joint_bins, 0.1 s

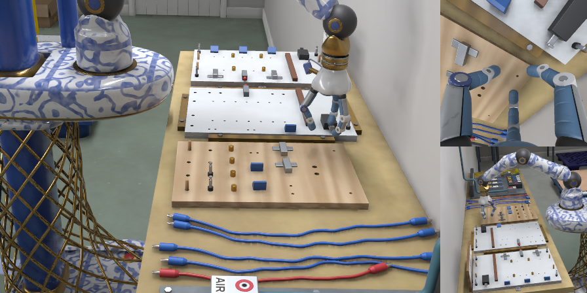R joints 6 55 -18 74 18 54 -28, 609 -157 75, -1 0 -100, 100 1 -1, 49, tips 0 -33 147, 28 16 147, -28 16 146. Torso joints 586. Base. Camera 336 -1427 681, 1 88 -47, 100 0 2

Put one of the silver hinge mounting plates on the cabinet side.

128 128 128 128 128 128 128 89 128 128 128 128 128 128 128 128 128 128 109 124 128
